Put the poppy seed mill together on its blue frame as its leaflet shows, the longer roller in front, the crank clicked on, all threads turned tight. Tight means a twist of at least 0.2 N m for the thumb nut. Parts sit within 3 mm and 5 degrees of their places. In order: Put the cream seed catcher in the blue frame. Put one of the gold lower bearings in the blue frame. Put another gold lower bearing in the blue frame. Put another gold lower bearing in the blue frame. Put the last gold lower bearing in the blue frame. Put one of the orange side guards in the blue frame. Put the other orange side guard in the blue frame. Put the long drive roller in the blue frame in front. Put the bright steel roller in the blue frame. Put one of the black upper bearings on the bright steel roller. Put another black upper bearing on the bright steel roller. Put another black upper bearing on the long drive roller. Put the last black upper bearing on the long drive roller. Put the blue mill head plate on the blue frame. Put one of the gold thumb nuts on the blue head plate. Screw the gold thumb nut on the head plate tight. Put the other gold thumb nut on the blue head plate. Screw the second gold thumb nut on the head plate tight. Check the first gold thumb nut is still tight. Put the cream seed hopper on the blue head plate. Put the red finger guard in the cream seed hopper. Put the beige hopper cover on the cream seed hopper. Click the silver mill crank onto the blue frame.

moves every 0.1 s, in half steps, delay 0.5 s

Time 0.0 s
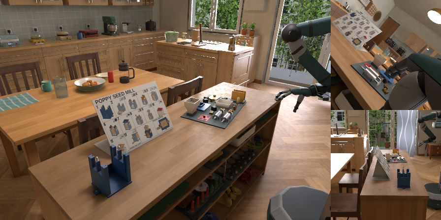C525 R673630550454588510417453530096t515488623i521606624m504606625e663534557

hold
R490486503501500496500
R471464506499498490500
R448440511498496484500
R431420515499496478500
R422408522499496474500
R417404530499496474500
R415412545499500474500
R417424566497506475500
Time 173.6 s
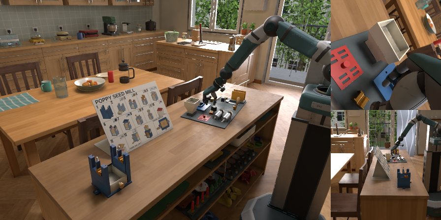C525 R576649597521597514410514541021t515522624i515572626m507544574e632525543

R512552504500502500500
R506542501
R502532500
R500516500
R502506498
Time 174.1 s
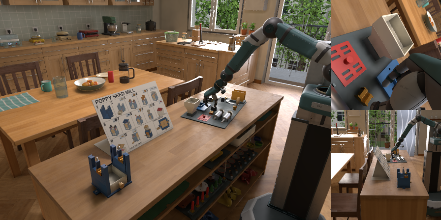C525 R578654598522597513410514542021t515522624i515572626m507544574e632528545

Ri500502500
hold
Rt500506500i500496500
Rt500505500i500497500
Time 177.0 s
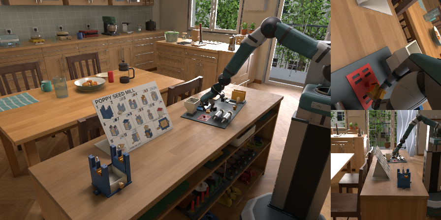C525 R567654581519597517405514530011t515527624i516560626m507544566e626525537

R497542494
R500526498
hold
R500502498
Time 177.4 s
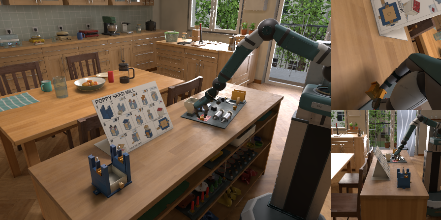C525 R555656562517597519402514515010t515527624i515561626m507545563e619528528

hold
hold
R500502498506490499500
R500504498512480500500
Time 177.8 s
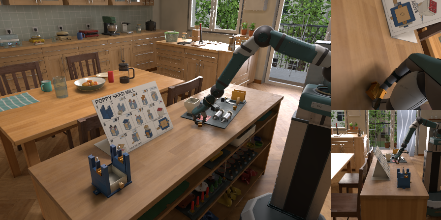C525 R554665560517597519402514513011t515527624i515560626m507545563e615535528

R501504496518470500500
R501504494526462499500
R501506494530460502500
R501506492534460504500
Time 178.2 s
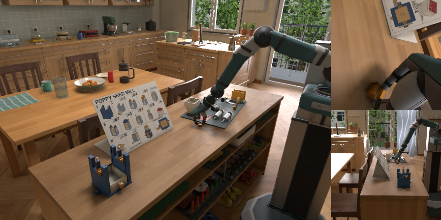C525 R554665560516597520402514513011t515527624i515560626m507545563e615535528

R503506492537460507500
R505506493539462509500
R507508495539468511500
R506508497535474513500
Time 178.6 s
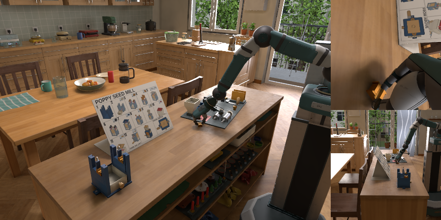C525 R553665559509592539401513491011t515527624i516560626m507545563e615535527

R504506499529480512500
R502504498521486507500
hold
R502502500504498503500
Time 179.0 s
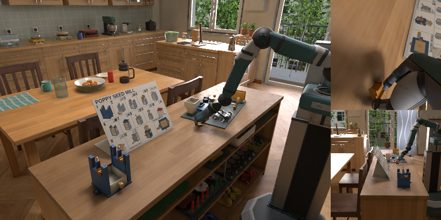C525 R553666559489577562407513467011t515527624i516560626m507545563e614536525

hold
R502502500500500500500
Rt500508498i501492497
Rt500503499i500497499
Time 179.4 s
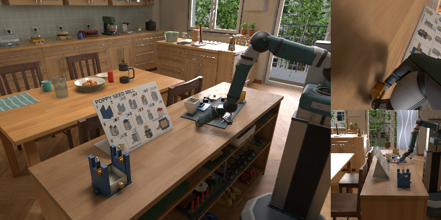C525 R553666558475563573411514458011t515527624i516560626m507545563e612540525

Rt500499500i500501500
Rt500497500i500503500
Rt500495500i499505500
Rt500492500i500512499m500498503
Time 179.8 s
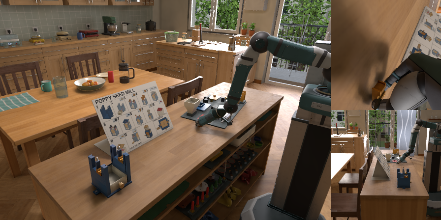C525 R553666558474563574410513458011t515527624i515560626m507545563e612541525

Rt500496500i500513499m500497505
Rt500501500i500511499m499500506
R498500500498502500500i500507500m499500506
R498498502488510500500t500503500m500500506
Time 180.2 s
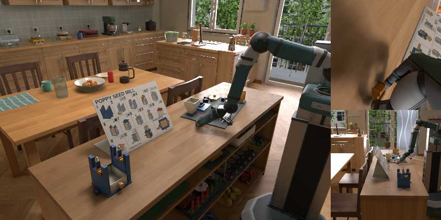C525 R553666558475563574410514458014t515524624i515562626m507545563e612541525

R497496504478518501500m500500505
R496494503476520501500i501499501
R496494503478518501500i500496501
R498496502486512500500i500495500
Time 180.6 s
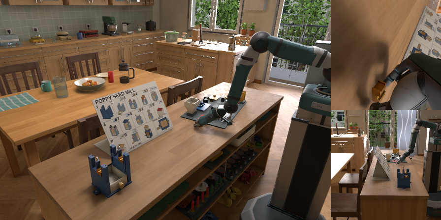C525 R553666558475563574410513458023t515521624i515574624m506544568e612541525

hold
Ri500498500
hold
hold
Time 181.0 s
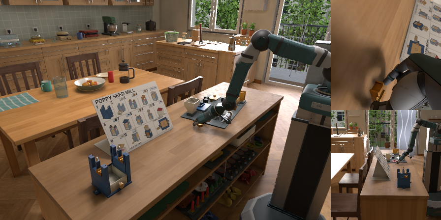C525 R553666559482574565406507467022t515523624i515576625m506543574e613539525

R501500504492508499500
R501498506482514496500
R501498504486510496500
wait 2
Rt500504500i500495500
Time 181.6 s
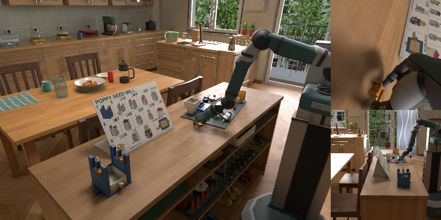C525 R553665559485576563405505470020t515523624i515572625m506544574e613538525

hold
Rt500504500i500495500
Rt500504500i500495500
Ri500495500
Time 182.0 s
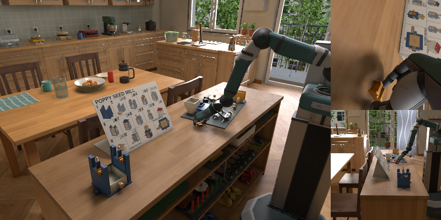C525 R553665559490582557403505476020t515523624i515571625m506544574e614536526

Rt499504500i500495500
Rt500501500i500498499
Rt500504499i500494498m500500499
Rt501508498i501491497m500500497
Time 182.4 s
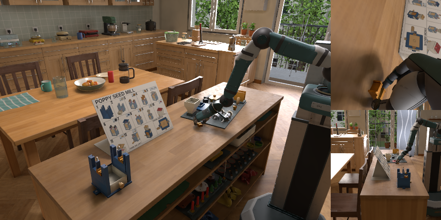C525 R553665559490582557403505476013t516527624i515566626m506544574e614536526

Rt501510497i502490497
R500496500t501511497i502490497m500500497
R500474500m500500497
R500448500m500500497
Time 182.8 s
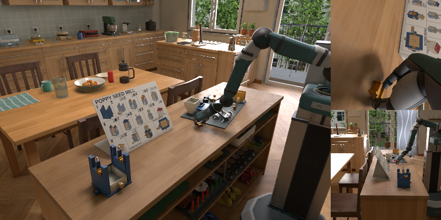C525 R553665559490582557403505476011t515528625i515564626m506544574e614536526

R500420500m500500497
R500400500
R500384500m500500497
R499378496
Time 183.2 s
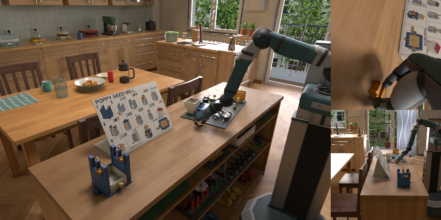C525 R553665559490582557403505476009t516529624i516562625m506544571e614536526

R487382478500494500500m500500497
R469394456500490498500
R453420431500484498500
R441446412500480500500m500501498
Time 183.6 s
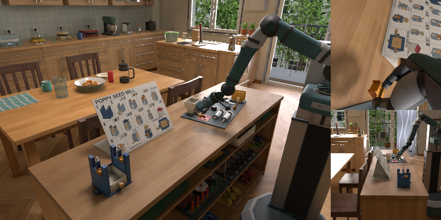C525 R553646559490581557403505476009t516529624i516562625m506544567e619523523

R435472399500480500500
R431486394498478500500
R429496392500478500500
R430500390500478500500
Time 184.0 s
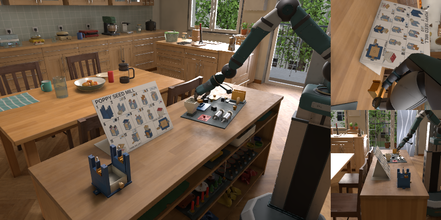C525 R548621552487581557405505471009t516529624i516563625m506544564e630505515

R432500390500480500500
R432500390500480502500
R430500388500482502500
R430500388498482500500
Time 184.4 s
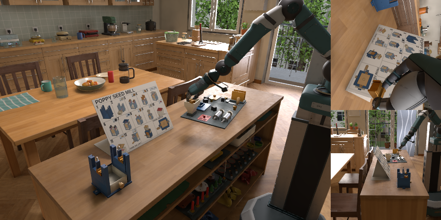C525 R534616531478582554411506456009t516529624i516563625m506545562e628504506

R430500390500482500500
R431500392500484502500
R437500397500486502500
R445500408500488502500
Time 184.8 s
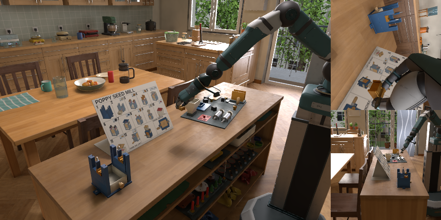C525 R518616508470581550419506442009t516529624i516563625m506545562e622509497

R457500428500490502500
R470500450500494502500
R485500474500496502500
hold
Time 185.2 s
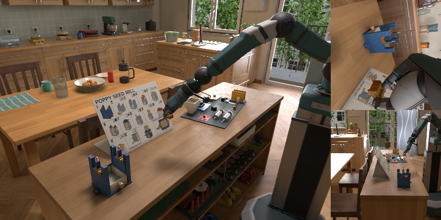C525 R502616485465582546426506433009t516529624i516563625m506545562e614519488

hold
R500498498
R501494496
R502476488498500500500
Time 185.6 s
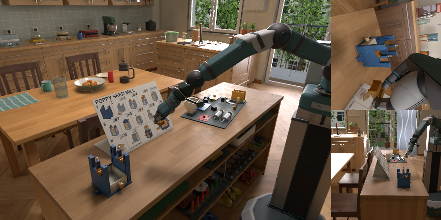C525 R494616471461582543431505428009t516529624i516563625m506545562e610528482

R505454478
R506430467496498497500
R508412457494498497500
R510408453494500497500
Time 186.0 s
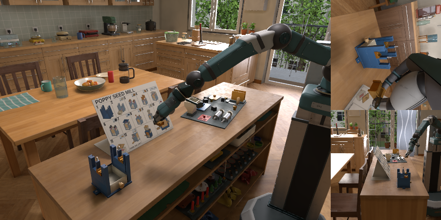C525 R494616471461581543431505427009t516529624i516563625m506545562e610529481

R510414457494500497500
R506432467
R503454476498498500500
R502476486
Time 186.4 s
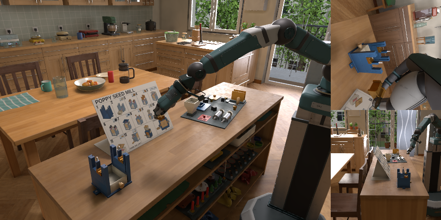C525 R494604465461583541432504427009t516529624i516563625m506545562e612524480

hold
hold
hold
B503500499
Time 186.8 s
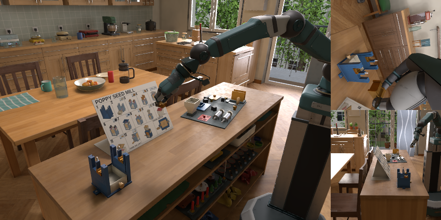C525 R496587456462584538432502426009t516529624i516563625m506545562e617518477

B512500496
B526500492
B539500489
R497504496 B549499486
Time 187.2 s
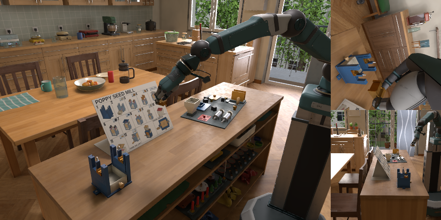C525 R496585455462585537433502426009t516529624i516563625m506545562e617517477

B555499483
B560499483
B561499483
B558499483
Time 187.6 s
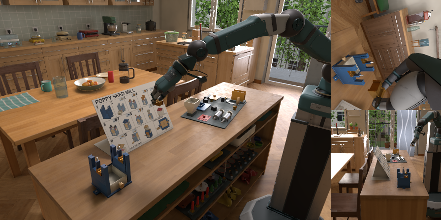C525 R491585453462585538432502427009t516529624i516563625m506545562e614517473

B552499485
B544499488
B533500491
B520500495
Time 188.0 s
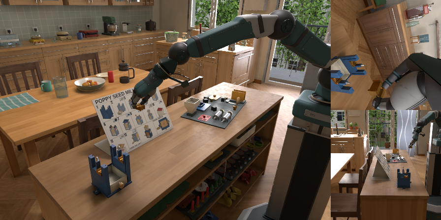C525 R474585443464585540428502431009t516529624i516563625m506545562e598517459

Rt502510498 B507500497
B500500493
B499500484
B499500473
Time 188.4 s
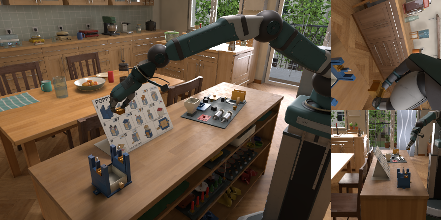C525 R458586436466585541425502434009t516529624i516563625m506545562e582517445

R498502500 B500500464
B500500455
R500498502 B500500447
R500500502 B500500441
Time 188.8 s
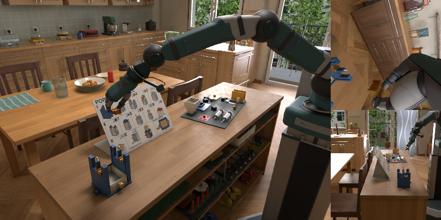C525 R456585438467585542424502435010t517529624i516563625m506545562e578517442

R500500502498502500500 B500500435
B500500429
R502498500500500500500 B500500424
B500500422
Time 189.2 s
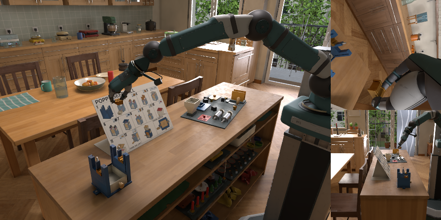C525 R454586462472584546417502445009t517529624i516563625m506545562e577517451

R500500500 B500500421
B500500421
B500500421
Rt500510497 B500500424
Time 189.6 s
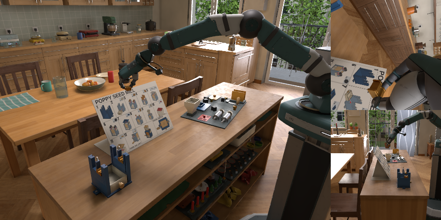C525 R459586504482585550407502464009t517529624i516563625m506545562e577517468

B500500427
B500500432
B500500438
B500500446
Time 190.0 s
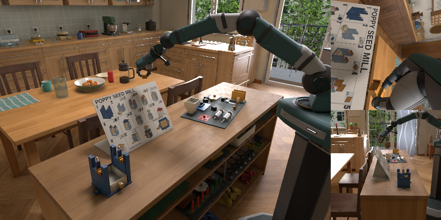C525 R476586551495585553401502487009t517529624i516563625m506545562e581517487

R500498498 B500500453
B500500461
B500500470
B500500480
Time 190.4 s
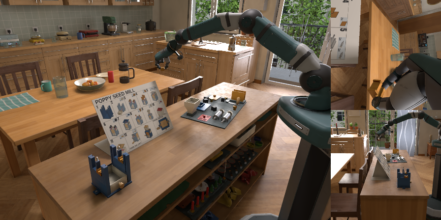C525 R500586589507585553400502509009t517529624i516563625m506545562e589517504

R498498498 B500500490
hold
R498500498
hold
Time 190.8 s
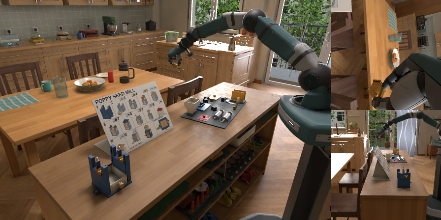C525 R519586609514585551403502523009t517529624i516563625m506545562e597517514

R500500500t499510497
hold
hold
R489504474500496500500
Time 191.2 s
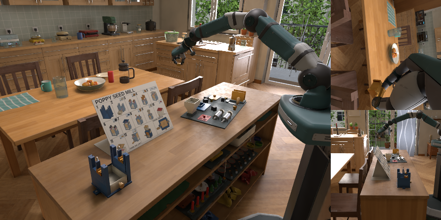C525 R523585613515585551403502525009t517529624i516563625m506545562e599517516

R475510444498492498500
R463514414496488497500
R455518395497484496500
R451522383497482496500
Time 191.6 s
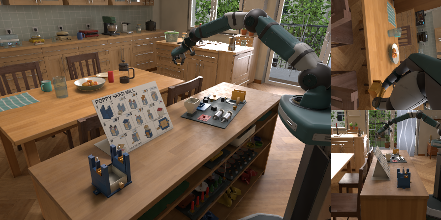C525 R523586613515585551403502525009t516529624i516563625m506545562e599517516

R447522378495480495500
R444522376495480495500
R444522376497480496500
R444524376497478496500
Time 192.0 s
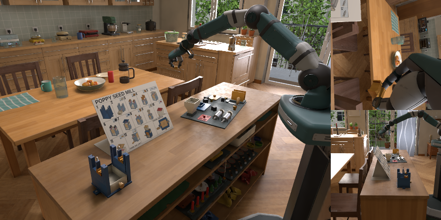C525 R517588599512585551402503518009t516529624i516563625m506545562e598513511

R444522374497478496500
R444522374495478495500
R444522374497478496500
R444524374497478496500
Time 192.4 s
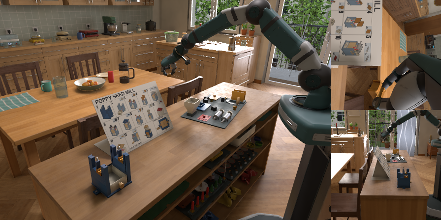C525 R505593572507586550400507503009t516529624i516563625m506545562e594508501

R446522374497478494500
R446522374497478494500
R444524374497478496500
R444524374497478496500
